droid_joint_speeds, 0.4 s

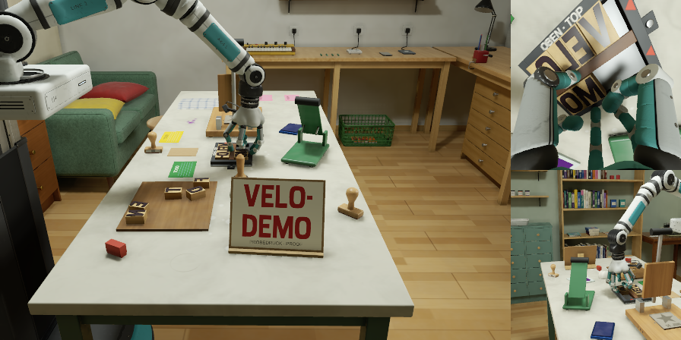R joints -24 64 71 3 48 21, 633 262 37, -8 1 -100, 100 1 -8, 49, tips 0 -50 147, 25 -8 109, 14 19 146, -14 19 146, -25 -8 108. Torso joints 766. Base. Camera 688 -1095 558, -2 91 -40, 100 2 0

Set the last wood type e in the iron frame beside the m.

[0.00, -0.01, 0.00, 0.00, 0.01, 0.00, 0.70, 0.000, -0.001, -0.003, 0.000, 0.000, 0.000, 0.000, 0.000, 0.000, 0.000, 0.000, 0.000, 0.000, 0.000, 0.000, 0.000, 0.000, 0.000, 0.000]
